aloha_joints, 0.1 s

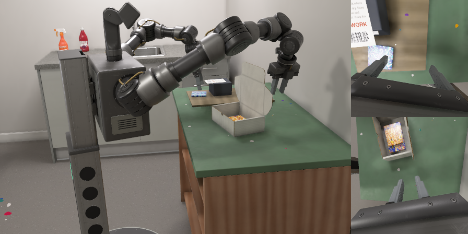R joints 125 18 -132 59 -68 58 -138, 645 -242 227, -1 32 -95, 100 1 -1, 30. L joints 120 46 -120 95 -71 17 -70, 571 375 104, 15 -9 -99, -47 -88 1, 110. Torso joints 646. Base. Camera -176 -1429 652, 29 89 -35, 94 -33 -4
[2.093, 0.811, -2.097, 1.662, -1.235, 0.288, -1.226, 1.00, 2.184, 0.318, -2.310, 1.022, -1.180, 1.021, -2.403, 0.28, 0.646, 0.000, 0.000, 0.000]

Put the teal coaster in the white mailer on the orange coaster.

[2.080, 0.854, -2.134, 1.533, -1.237, 0.294, -1.354, 1.00, 2.183, 0.312, -2.320, 1.012, -1.179, 1.025, -2.406, 0.28, 0.645, 0.000, 0.000, 0.000]
